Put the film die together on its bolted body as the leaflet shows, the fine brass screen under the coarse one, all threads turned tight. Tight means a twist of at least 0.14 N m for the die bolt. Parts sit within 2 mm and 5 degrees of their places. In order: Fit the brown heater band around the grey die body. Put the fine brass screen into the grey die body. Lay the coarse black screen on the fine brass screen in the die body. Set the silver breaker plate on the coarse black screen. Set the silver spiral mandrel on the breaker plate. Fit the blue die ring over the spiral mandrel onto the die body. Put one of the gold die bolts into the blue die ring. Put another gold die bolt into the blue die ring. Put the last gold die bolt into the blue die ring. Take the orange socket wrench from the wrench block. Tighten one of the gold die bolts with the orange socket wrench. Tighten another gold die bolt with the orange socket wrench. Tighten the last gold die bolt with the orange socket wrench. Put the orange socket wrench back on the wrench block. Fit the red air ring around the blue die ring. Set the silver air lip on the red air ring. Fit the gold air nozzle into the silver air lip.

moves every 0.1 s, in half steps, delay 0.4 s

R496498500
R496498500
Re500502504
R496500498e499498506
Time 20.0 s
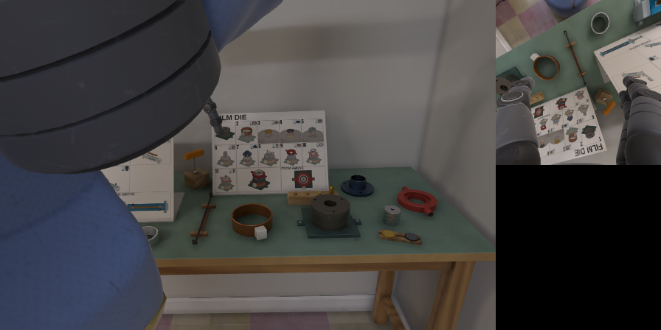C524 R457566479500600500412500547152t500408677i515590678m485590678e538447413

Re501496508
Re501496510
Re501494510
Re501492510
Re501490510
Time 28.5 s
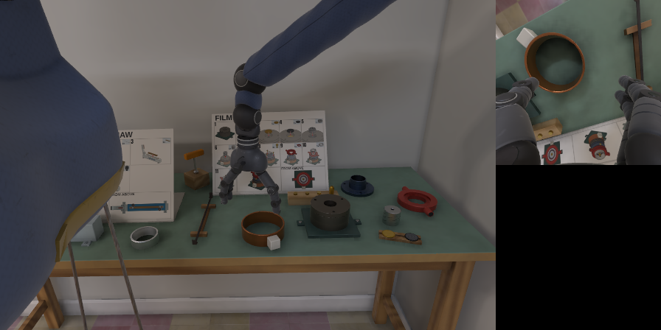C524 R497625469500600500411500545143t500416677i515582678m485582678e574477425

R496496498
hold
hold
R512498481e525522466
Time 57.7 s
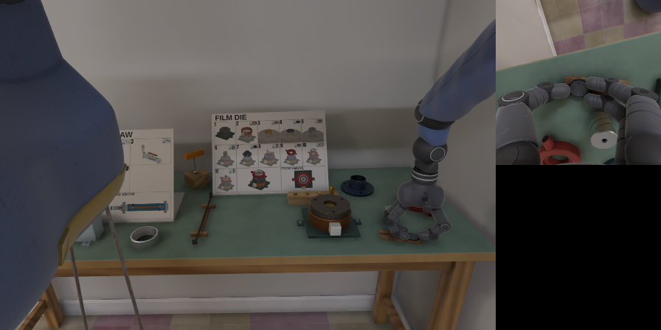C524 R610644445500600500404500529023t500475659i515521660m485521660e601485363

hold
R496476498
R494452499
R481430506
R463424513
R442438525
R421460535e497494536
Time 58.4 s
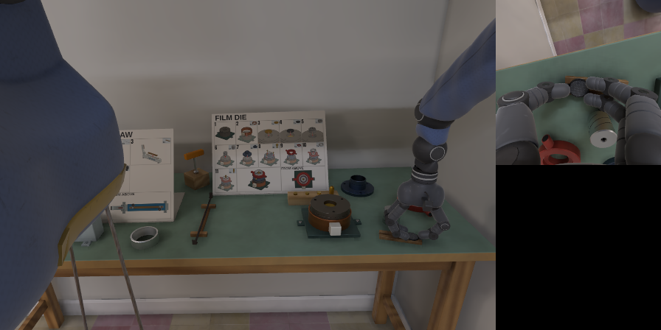C524 R610641445500600500404500529023t500475659i515521660m485520660e602484360

R408478542e493496552
R406486542
R406490540
R406490540500500500500
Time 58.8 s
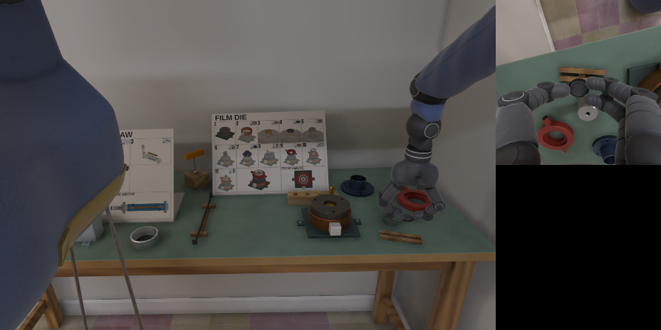C524 R600627450500600501404500529023t500475659i515521660m485520660e602481359

R406490538e487500561
R408490538
R421494535
R433502526
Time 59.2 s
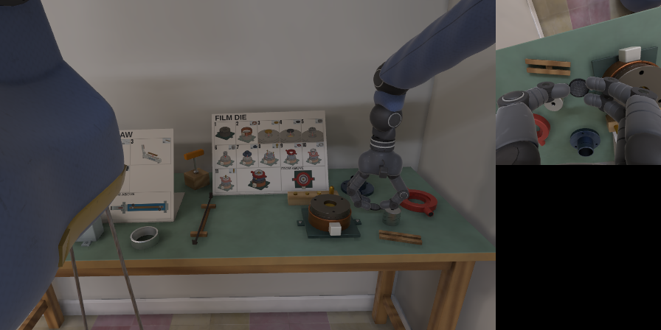C524 R580625459500600500404500529023t500475659i515521660m485520660e600481370

R454508518
R475514510
R488510503
hold
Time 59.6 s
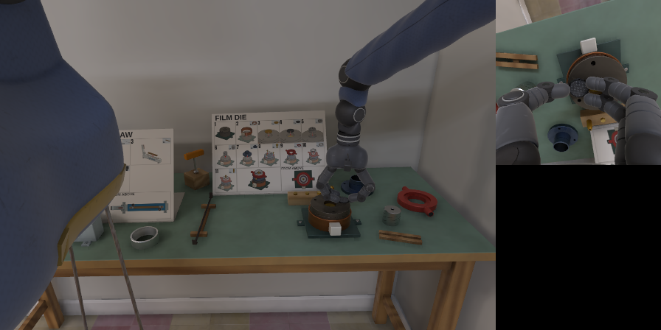C524 R562624466501600500404501529023t500475659i515521660m485520660e597482382

hold
hold
hold
hold
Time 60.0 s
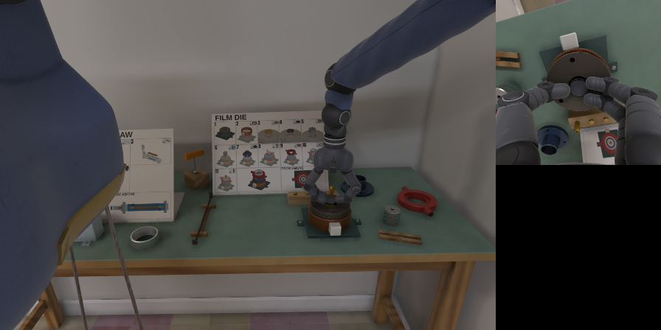C524 R557627469500600500404500529023t500475659i515521660m485520660e595483385

R500496498
hold
hold
hold
R496498498
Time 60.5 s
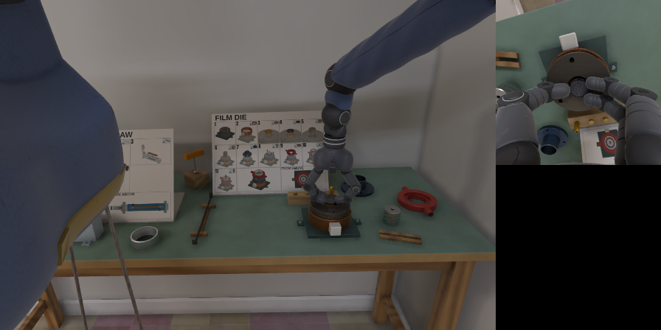C524 R557627469500600500404500529023t500475659i515521660m485520660e596483385

R496502498
R498506498
R498506498
R498506498
R498496498
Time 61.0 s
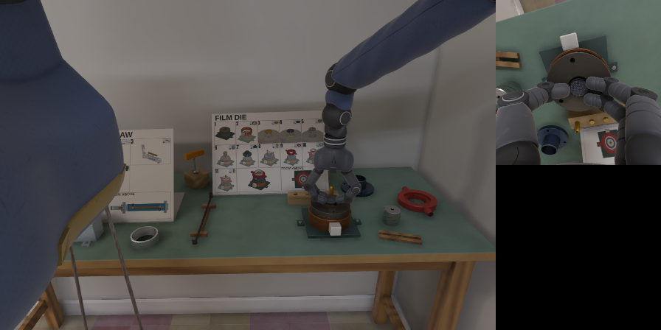C524 R557627469500600500404500529023t500475659i515521660m485520660e596483385

hold
hold
hold
hold
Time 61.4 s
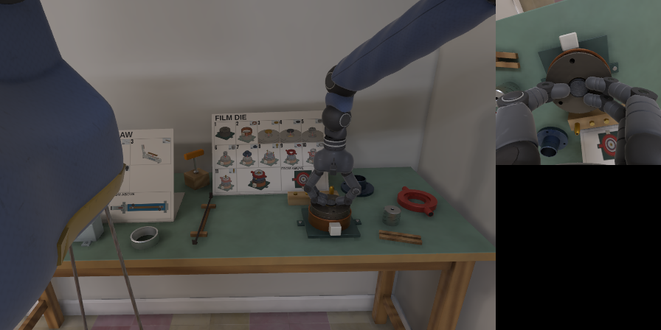C524 R557628469500600500404500529023t500475659i515520660m485520660e595484385

hold
Rt500503499i500498499m500498499
Rt500501500i500499500m500499500
Rt500499500i500501500m500501500
Rt500497500i500503500m500503500
Rt500496500i500504500m500504500
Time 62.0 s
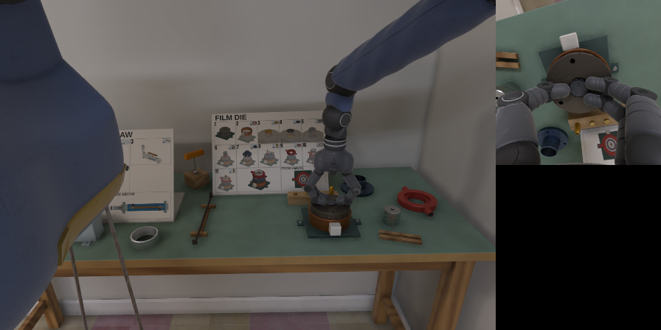C524 R557628469500600500404500529023t500475659i515520660m485520660e596484385

Rt500494500i500507500m500507500
Rt500494500i500507500m500508500
Rt500496500
Rt500499500
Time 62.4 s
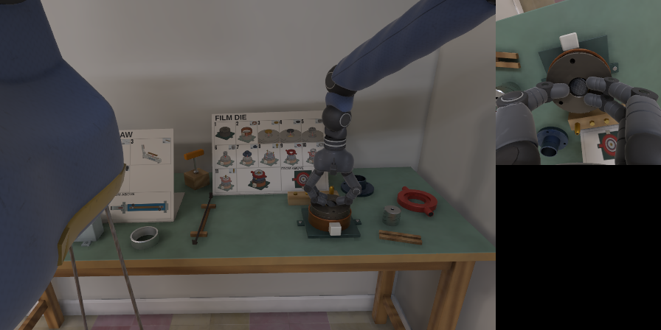C524 R557628469500600500404500529027t500472659i515523660m485522660e595484385

Rt500501500i500502500
hold
hold
R496492498
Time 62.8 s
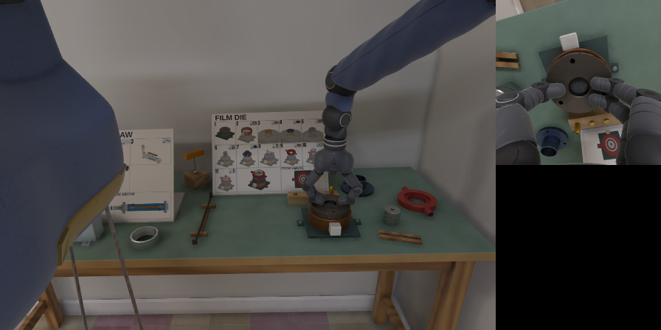C524 R557628469500600500404500529039t500468659i515529660m485530660e596484385

R496474498
R498460500
R498458500
R496468498
R496482498
R498494500
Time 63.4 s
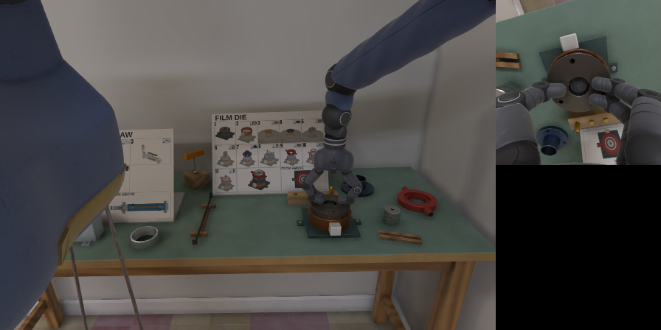C524 R557625468500600500404500529039t500468659i515530660m485530660e596482384

hold
hold
Rt500499501i500501501m500501501
Rt500491509i500510509m500510509
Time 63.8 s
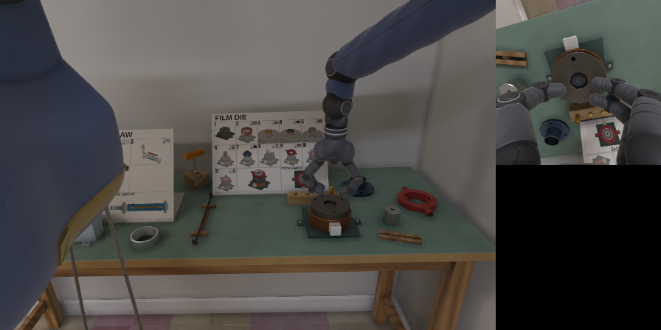C524 R557620468500600500404500529039t500468659i515530660m485530660e597481382

Rt500473518i500530518m500530518
Rt500454518i500545518m500545518
Rt500455509i500548508m500548508
hold
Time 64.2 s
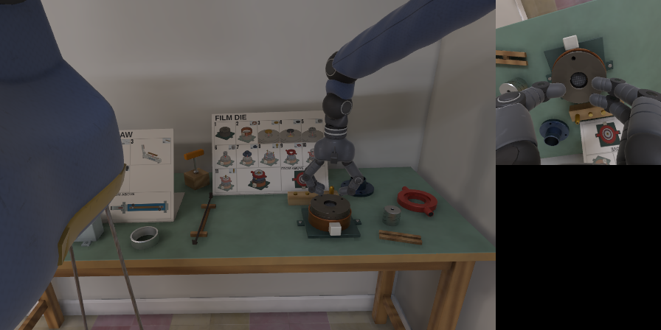C524 R557620469500600500404500529044t500466661i515532663m485532663e597481383

Rt500483497i500515498m500516498
Ri500505499m500505499
hold
hold
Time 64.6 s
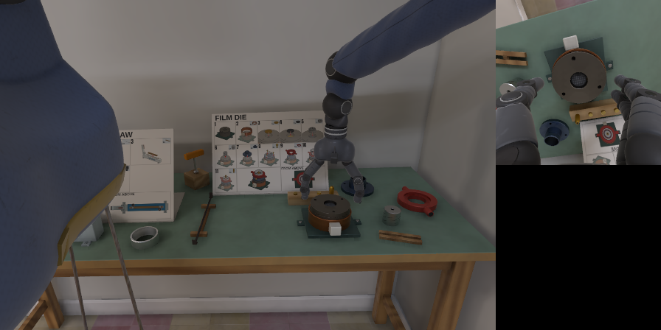C524 R557620469500600500404500529146t500416678i515585679m485585679e597481383

R494474499t500508500i500494500m500494500
R488448503t500513500i500488500m500488500
R471430514t500512500i500488500m500488500e497478512
R447424528t500509500i500489500m500489500e491472531
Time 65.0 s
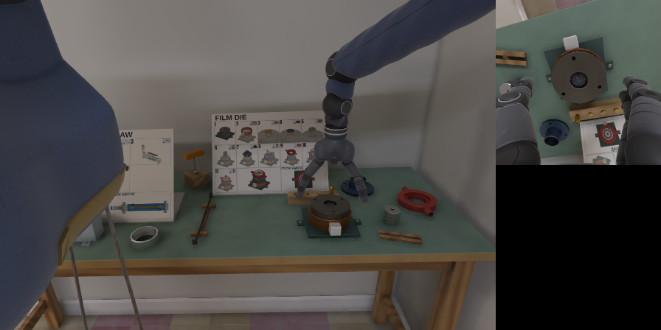C524 R557620469500600500404500529152t500408676i515590678m485590678e597481383

R422434545t500507500i500489500m500489500e481480561
R401454554t500506500i500489500m500489500e473488584
R392472559t500506500i500489500m500489500e463494597
R390486559t500506500i500489500m500489500e457500599
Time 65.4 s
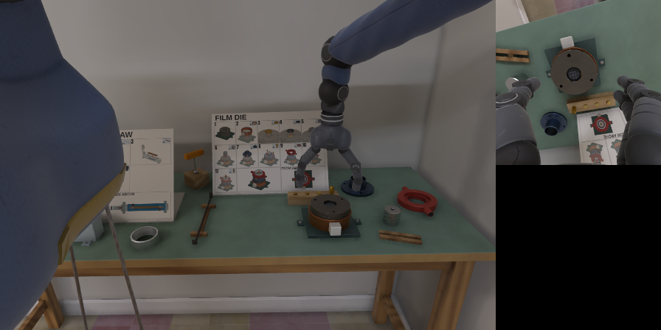C524 R551607472500600501404500529132t500422677i515577678m485576678e596476384

R388492561t500507500i500489500m500489500e449504600
R388494561t500508500i500489500m500489500e445506600
R388496559t500508500i500489500m500489500e439506597
R389498557t500509500i500488500m500489500
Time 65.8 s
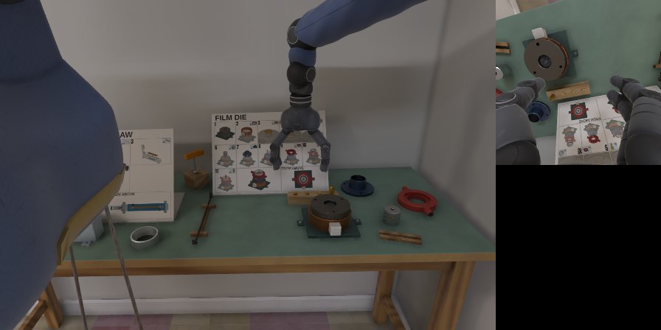C524 R528600484500600500404500529111t500430677i515563678m485563678e588474404

R390498559t500509500i500488500m500488500
R390498559t500509500i500488500m500488500
R390496561t500509500i500488500m500488500e422506584
R388498561t500511500i500495500m500494500e414506585
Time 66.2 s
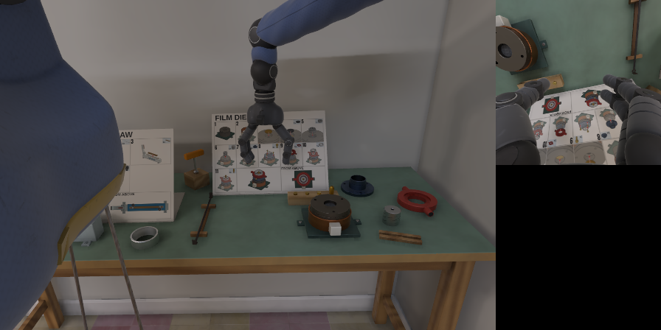C524 R504600497501600500404501529088t500439677i515550678m485550678e574475426

R388496559t500511500i500494500m500494500e413510579
R388496559t500512500i500496500m500496500e409512574
R391500557t500508500i500499500m500499500e408516568
R388496559t500503499i500496499m500495499e398492569
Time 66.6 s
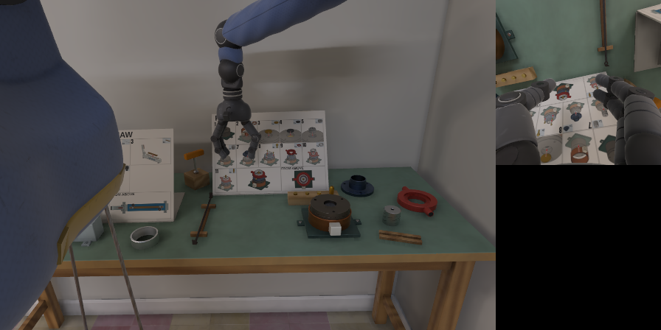C524 R480600511500600499404501529064t500451677i515537678m485537678e556476445

R389498557t500503500i500498500m500499500e390478567
R385494554t500503499i500498499m500498499e388486561
R383496548t500506499i500497499m500497499
R382498544t500501500i500499500m500499500
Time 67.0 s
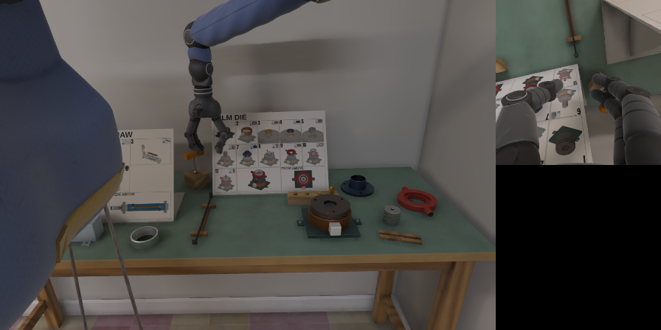C524 R458601522500600499404500529050t500462677i515534678m485534678e540478457

R380498538t500502500i500498500m500498500
R379498532t500500501i500502501m500502501e385506534
R377496525
R376496519e375486527
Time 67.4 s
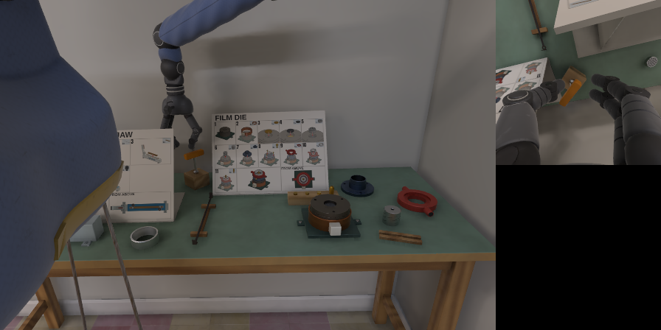C524 R430600535500600499404500529042t500466676i515531677m485531677e509476472

R377504511m500501500e376494519
R377514509e378520513
R389544504502500500500
R407570504
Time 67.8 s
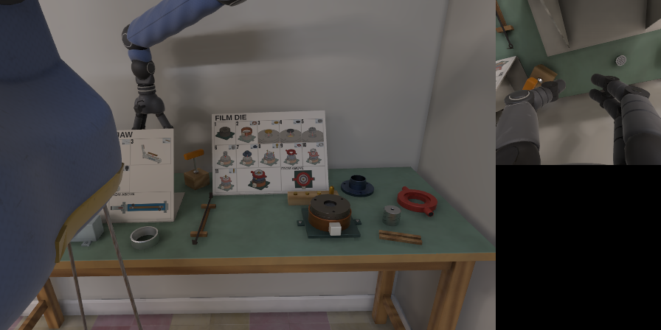C524 R403601540500600499404500529044t500466677i515532678m485532678e483475478

R436592500
R460600499
R482594498
R492578497
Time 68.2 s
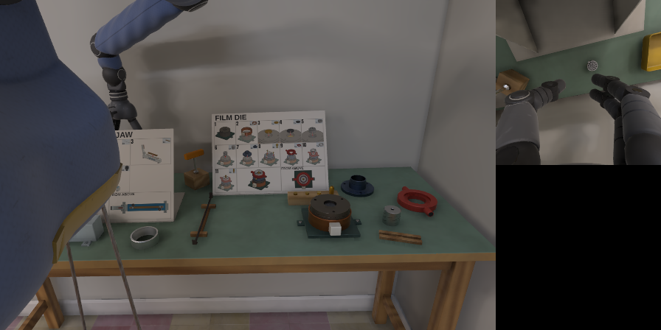C524 R379610542500600499404501529044t500466677i515532678m485532678e458483480

R500556498
R500538496
R502518496
hold
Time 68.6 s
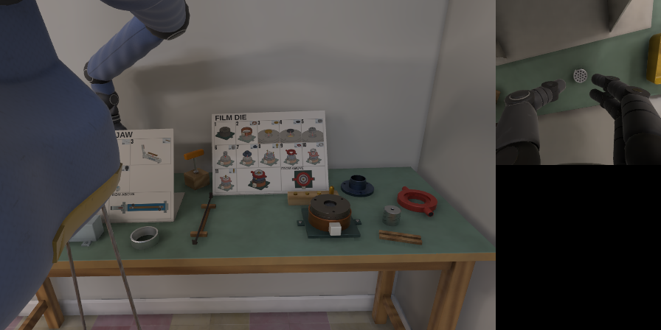C524 R373628542500600499404501529044t500466677i515532678m485532678e448495478

hold
R500498498
hold
hold
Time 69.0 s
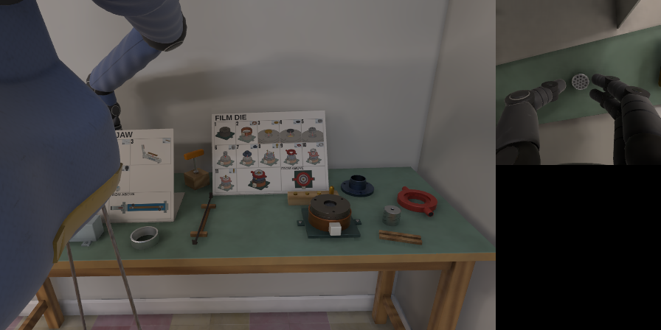C524 R373636542500600500404500529044t500466677i515532678m485532678e446502476

hold
R500498498
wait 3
R498500498
R498504498
R496506500
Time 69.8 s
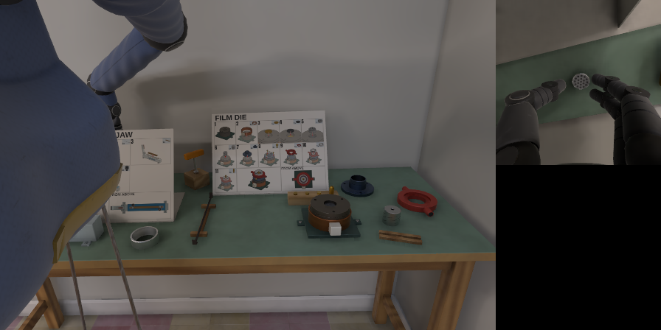C524 R373636542500600500404500529044t500466677i515532678m485532678e447502476

R496508500
R496508500
R498508498
R498508498
R498508498
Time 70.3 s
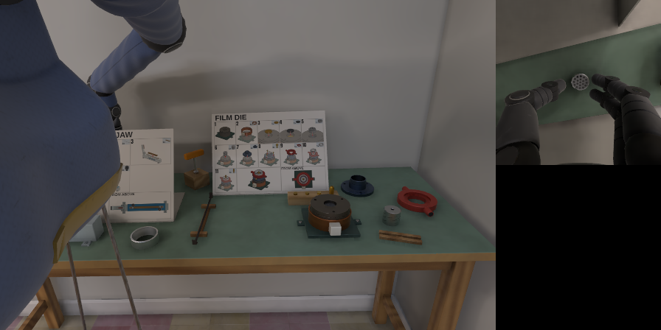C524 R373637543500600500404500529044t500466677i515532678m485532678e445503476

R498508498
R500508496
R500508496
R500508498
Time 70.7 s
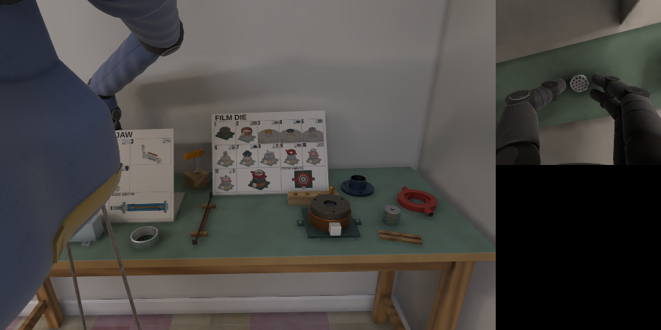C524 R373640543500600500404500529044t500466677i515532678m485532678e444505475

R500496498
hold
hold
hold
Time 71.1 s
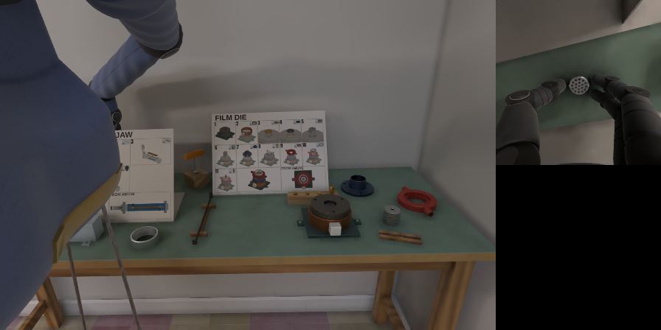C524 R373641543500600500404500529044t500466677i515532678m485532678e443506475

hold
hold
Rt500506500i500495500m500495500
hold
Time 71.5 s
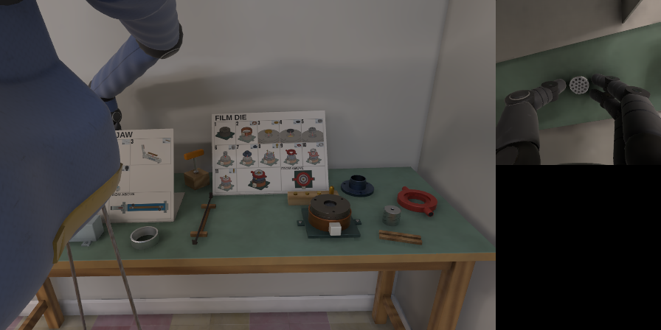C524 R373641543500600500404500529044t500466677i515532678m485532678e443506475

Rt500506500i500494500m500495500
Rt500506500i500495500m500495500
Rt500506500i500495500m500495500
Rt500506500i500494500m500495500
Rt500500499i500499500m500495500
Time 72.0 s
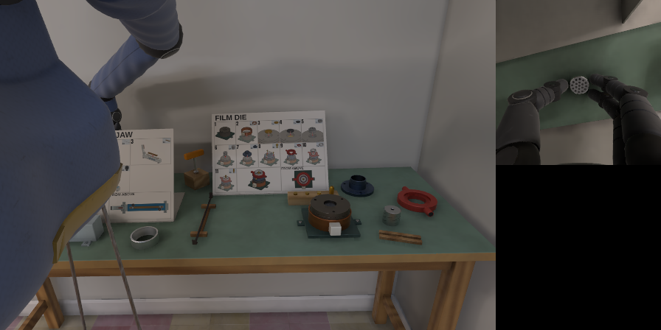C524 R373641543500600500404500529034t500471677i515528678m485528678e443506475

Rt500504498i500497498m500498499
Rt500508497i500494498m500496498
Rt500511497i500493498m500496498
Rt500509498i500494499
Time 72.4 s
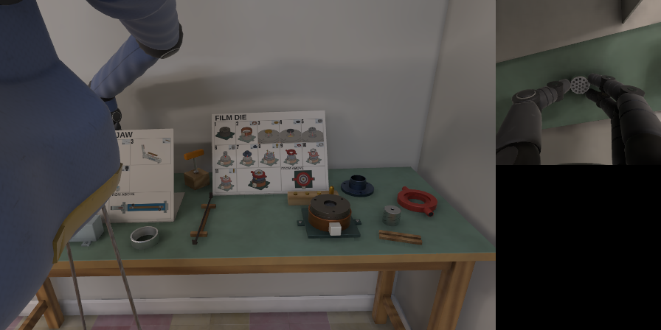C524 R373641543500600500404500529028t500474677i515526679m485524679e443506475

hold
Rt500507498i500493498
hold
hold
R500474498
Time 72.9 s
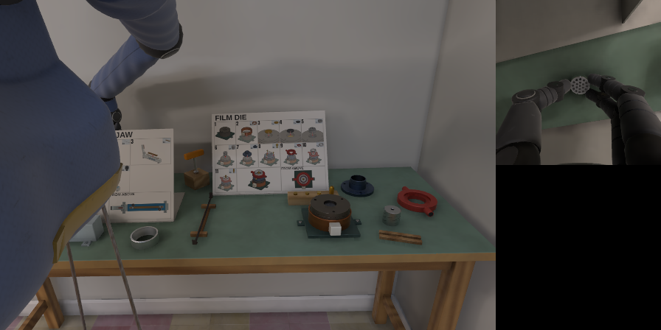C524 R373641543500600500404500529026t500476677i515526678m485524678e443506475

R500444496
R506414499500502500500t500508497m500494498
R514398497500504500500t500509497i500492498
R528384496500504500500i500491497m500493498e551428514
R545382494498504500500t500510496e561422511
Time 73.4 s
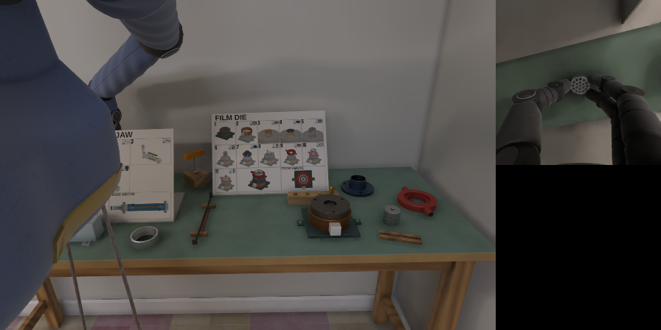C524 R373638543500600500404500529026t500476677i515525678m485524678e446502476

R569394494498504500500e576432509
R593414494498504500500e588432504
R613444494498504500500e595434496
R623470489498504500500e601456489
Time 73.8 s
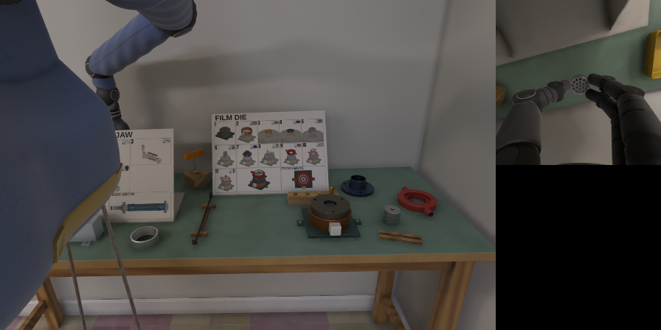C524 R377615542500600501405500531026t500476677i515525678m485524678e459486479

R628488481498504500500e610478483
R628494477498504500500
R625498469498504500500
R620498458498504500500e607496465
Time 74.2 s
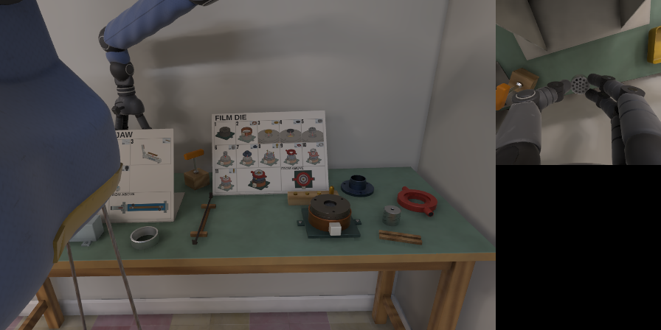C524 R398600541500600501406500534026t500476676i515525678m485524678e482472479

R619496452498504498500e606490463
R615496448498504498500e606492457
R613494446500504500500e607490449
R612502437498504500500e603498445
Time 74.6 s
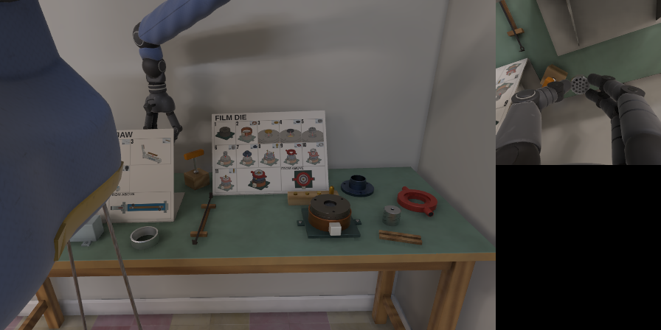C524 R427599536500600501407499537026t500476676i515525678m485524678e508470472

R610496437498504500500e600496440
R610494437498504500500e596494436
R606498437498504498500e594506432
R600496438498504498500e586514431
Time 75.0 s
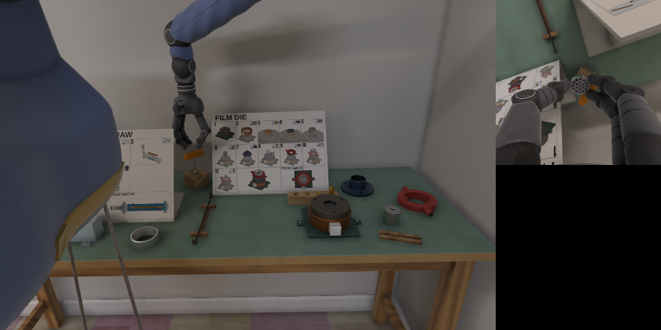C524 R450599527500600501408500539026t500476676i515525678m485524678e527468464

R602498439498504500500e585508425
R606498437500504500500e581502419
R610496435500504500500e582502411
R610496435498504500500e576500410
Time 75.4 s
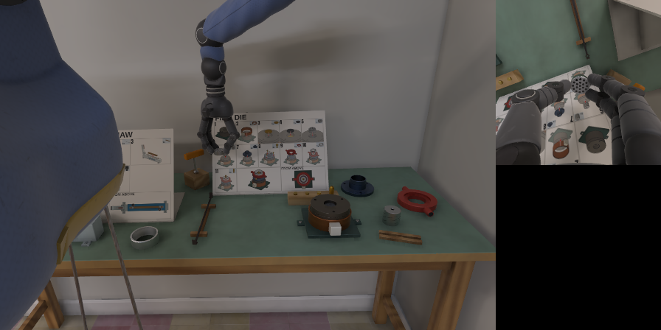C524 R477599512500600501409500543026t500476676i515525678m485524678e554467446

R610494437e570500408
R608498435500504498500e567502403
R608498433500504498500e563504399
R608496435498504500500e555500402
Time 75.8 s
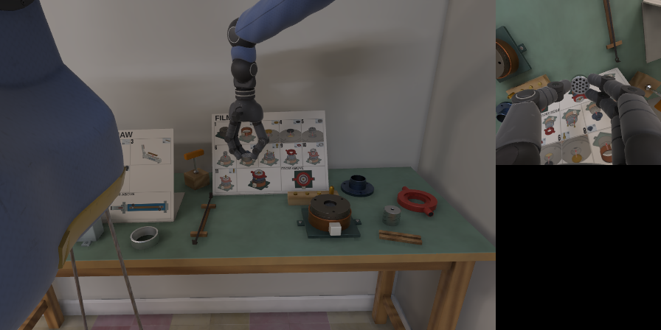C524 R499599500500600501411499545026t500476676i515525678m485524678e569467431

R608506437498504500500e549508404
R608514439500504498500e542516405
R598536440500504498500e533524419
R585552449500504498500e523528438
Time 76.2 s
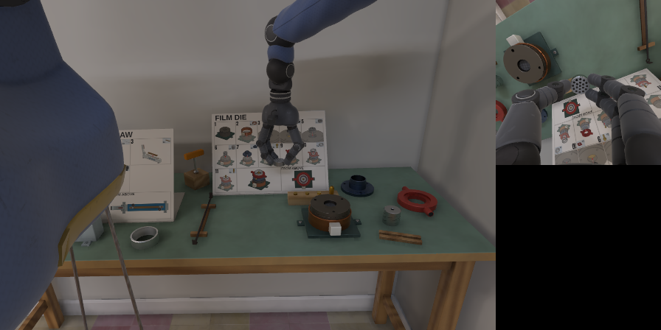C524 R527599485500600501412500547026t500476676i515525678m485524678e588467404

R561564463500504498500e513530465
R534568479e505536488
R513556489500502500500e500532502
R503540494
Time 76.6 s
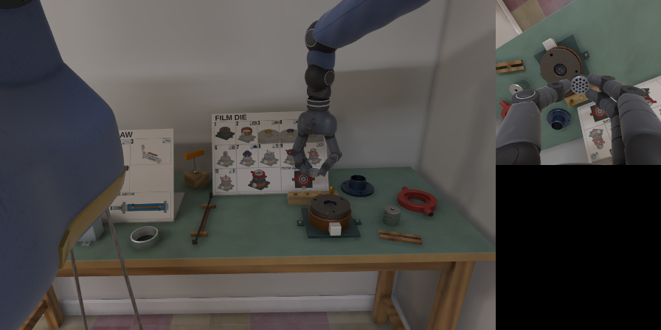C524 R550605473500600500413500550026t500476676i515525678m485524678e596471386

R500518498
hold
R496496498
hold
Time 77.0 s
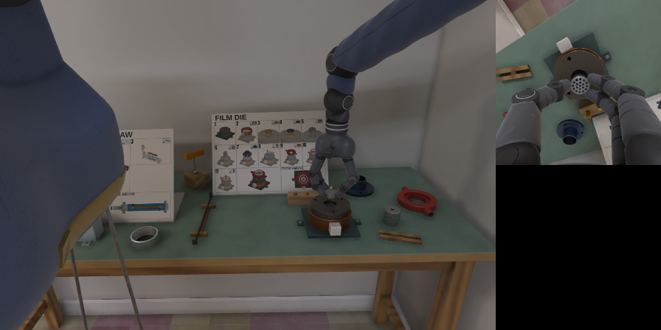C524 R558619469500600500414500552026t500476676i515525678m485524678e596477385

hold
hold
hold
R496496500
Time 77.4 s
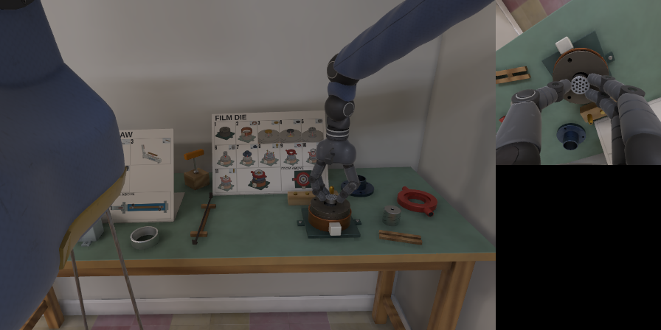C524 R558621468500600500415500552026t500476676i515525678m485524678e596477385

hold
hold
hold
hold
R496500498
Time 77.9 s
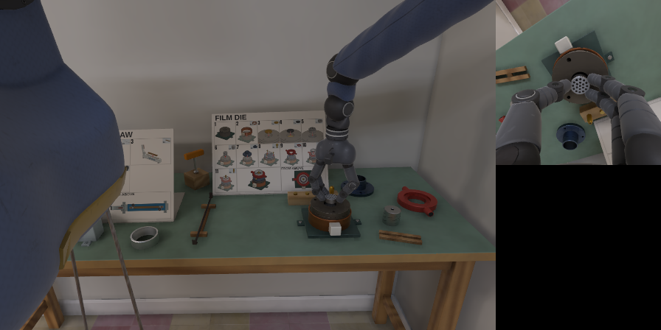C524 R557621469500600500415500552026t500476676i515525678m485524678e596477385

R496506498500502498500t500509497m500493498
R496508498
R498506498500502500500
R498506498
R498496498
hold
